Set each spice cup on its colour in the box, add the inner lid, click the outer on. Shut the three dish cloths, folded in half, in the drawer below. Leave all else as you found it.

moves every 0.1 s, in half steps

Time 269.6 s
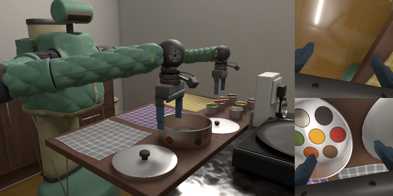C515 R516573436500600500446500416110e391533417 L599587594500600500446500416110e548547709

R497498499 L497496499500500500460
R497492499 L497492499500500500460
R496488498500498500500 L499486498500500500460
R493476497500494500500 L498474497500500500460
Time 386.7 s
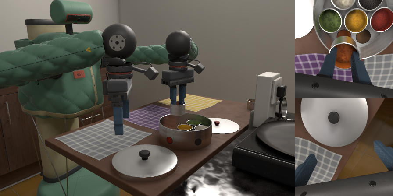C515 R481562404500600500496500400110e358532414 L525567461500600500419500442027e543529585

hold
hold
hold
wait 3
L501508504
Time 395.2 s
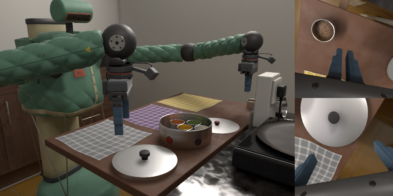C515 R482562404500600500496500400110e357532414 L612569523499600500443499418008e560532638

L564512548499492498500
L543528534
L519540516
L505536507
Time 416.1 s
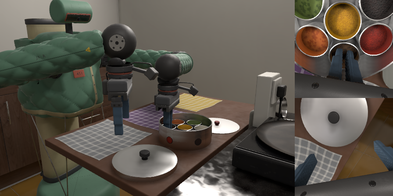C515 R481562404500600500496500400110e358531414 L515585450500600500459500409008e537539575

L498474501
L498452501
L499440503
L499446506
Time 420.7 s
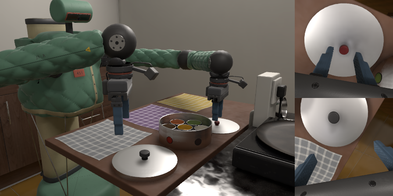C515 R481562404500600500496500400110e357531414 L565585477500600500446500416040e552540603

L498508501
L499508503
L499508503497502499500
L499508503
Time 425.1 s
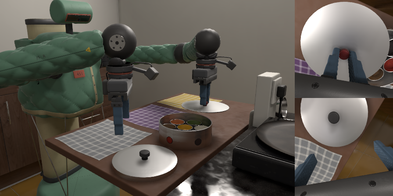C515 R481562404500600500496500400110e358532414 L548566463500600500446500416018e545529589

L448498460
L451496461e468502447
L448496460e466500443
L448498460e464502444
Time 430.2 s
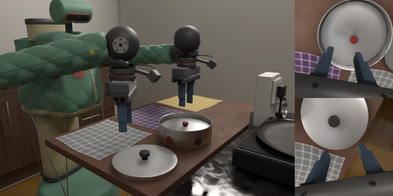C515 R484563405500600501487501401055e360532414 L531562455500600500436500423039e540529579

R511500505497510499500 L515486567500532500500e528506548
R509502503499510498500 L516492569501532502500e528512551
R509502503500510500500 L513494569501532502500
R508502504500510500500 L513494569500532500500
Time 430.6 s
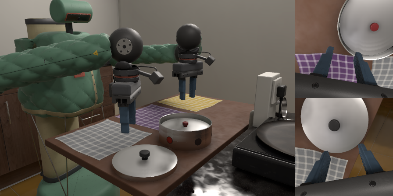C515 R486564405500600500480500402055e361532414 L534561469500600500419500441039e547529592

R509502506500510500500 L514494570500534500500
R509502506500510500500 L514494570500534500500
R511502505500510500500 L514494570501532502500
R509500503500512500500 L516494569501532502500e519510552
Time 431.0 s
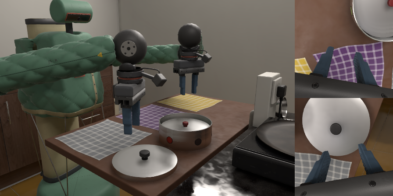C515 R488566406500600500473500404055e363533414 L538561483500600500408500462039e553531605

R508502504500512500500 L516494569500532500500e518508555
R508502504500510500500 L513492569500532500500e516506552
R508502504499510498500 L514492570500532500500e515496553
R511502505499510498500 L514494570500534500500e513474561
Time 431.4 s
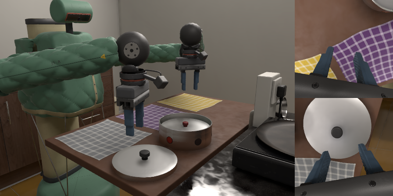C515 R490567406500600500465500406055e365533414 L541560497500600499401500484039e557530619

R509502506500510500500e520500501 L514494570500532500500e511476558
R508502504500510500500 L514492570501532502500
R509502503500510500500 L514494570501532502500
R509504503500510500500 L515494567500532500500
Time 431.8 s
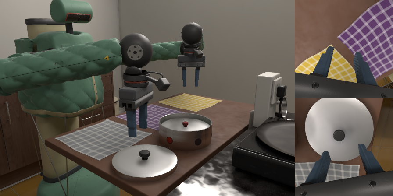C515 R492568407500600500458500409055e366533414 L544559512500600500400500508039e559527634

R509506503500510500500 L516494569500534500500
R508506504500510500500 L514494570500534500500
R509506506500510500500 L513494569500532500500e503508551
R509506506498510501500 L514494570500532500500e502506552
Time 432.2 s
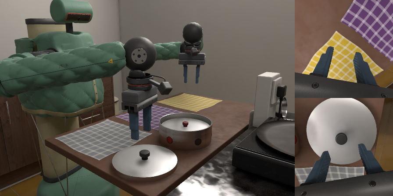C515 R494570407500600500452500413055e368533414 L547558526500600499405500532039e561529648

R508510504498510501500 L515494567500532500500e500506553
R508518504500510500500 L516496569500532500500
R507522503 L514494570500532500500
R504522502499504498500 L515494567502532499500
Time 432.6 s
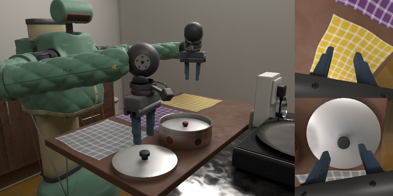C515 R496575407500600500447500415055e370535414 L551558540500600499415500553039e560530662

R499520503 L511494558502528499500
R498516501 L509494545501522502500
R499510503 L505496533501514502500
R499506503 L505498521500508500500
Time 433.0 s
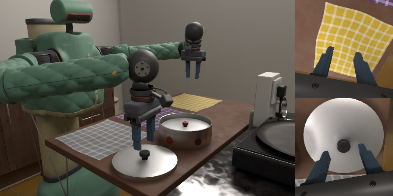C515 R496578407500600500446500416055e369537414 L552557547500600500423500564039e559531670

hold
hold
hold
R499510503
R499524503
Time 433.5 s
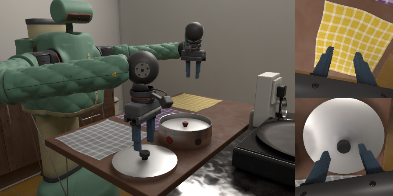C515 R496579407500600500446500416055e369537414 L553557549500600500424500565039e559531671

R499532503501500502500
R499528503e517506500
R499516503e516504501
hold
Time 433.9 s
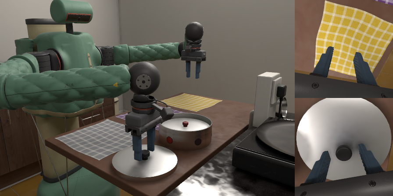C515 R496586407500600500446500416055e369539414 L553557548500600500424500565039e559531671

hold
hold
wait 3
R499498503
R499502503
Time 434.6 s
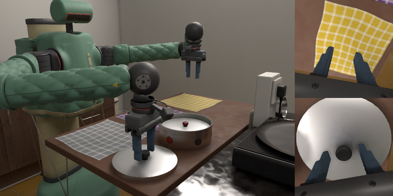C515 R496586407500600500446500416055e369539414 L553557549500600500424500565039e559531671

R499504503
R499506503
R501508502
R500506500
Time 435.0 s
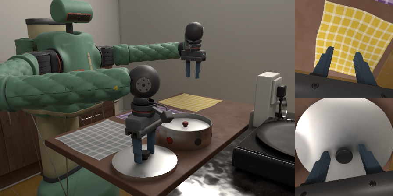C515 R496588407500600500446500416055e369540414 L553557549500600500424500565039e559531671

R498502501499500498500
R499500503
R499498503
hold
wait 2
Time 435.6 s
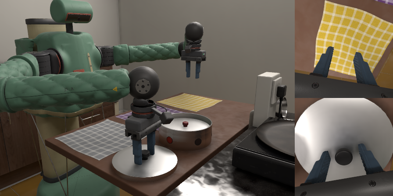C515 R496589407500600500446500416055e369540414 L553557549500600500424500565039e559531671

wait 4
R499496503498500501460
R499496503498500501460
R499496503500498500460
R499496503500498500464
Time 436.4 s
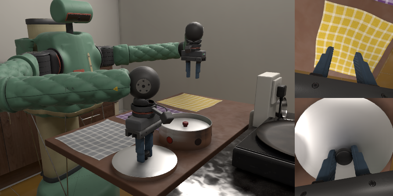C515 R496589407500600500447500415029e369540414 L553557549500600500424500565039e559531671

R499496503500500500500
hold
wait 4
R499492503
R499484503
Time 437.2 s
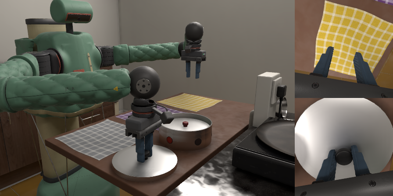C515 R496588407500600500446500416029e369540414 L553557549500600500424500565039e559531671

R498470501
R498458501
R499442503
R499432503
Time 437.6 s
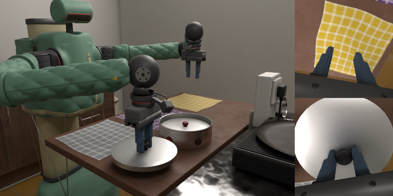C515 R496579407500600500446500416029e369538414 L553557549500600500424500565039e559531672

R499428503
R501430504e521476502
R508434512
R517444522
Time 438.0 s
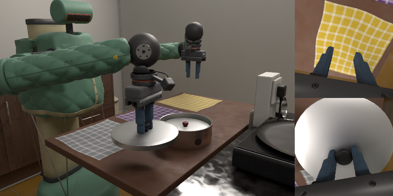C515 R497566408500600500446500416029e371533414 L553557549500600500424500565039e559531671

R528464537
R537482547
R541494552
R543496553
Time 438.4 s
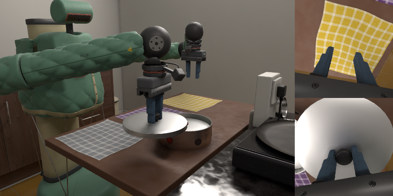C515 R505563418500600500446499416029e379531415 L553558549500600500424500565039e559531671

R542496554e557498509
R542496554e556496510
R542494554e554498511
R543496553
